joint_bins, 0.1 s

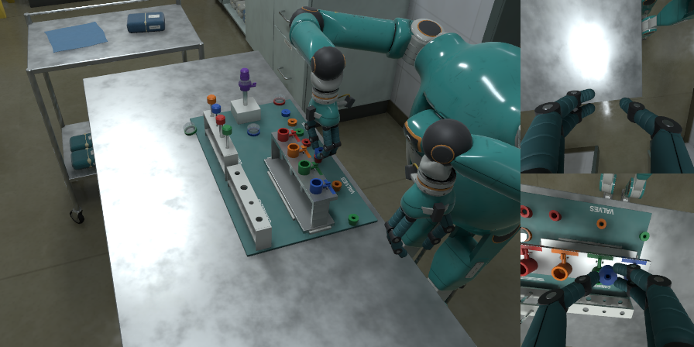R joints 103 46 -65 105 -79 97 160, 417 -51 190, 0 1 -100, -21 98 1, 18, tips 0 -19 144, 12 16 146, -12 16 146. L joints 95 92 -58 111 -70 102 -145, 400 337 251, 1 0 -100, -99 17 -1, 34, tips 0 26 145, 12 -25 147, -12 -25 146. Torso joints 465. Base. Camera 857 822 945, -23 -72 -65, -95 31 0

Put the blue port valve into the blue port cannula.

131 117 126 114 125 128 125 6 128 128 128 128 128 128 128 128 128 128 128 128 128 128 128 128 69 128 128 128 128 128 128 128 128 128 128 128 128 128
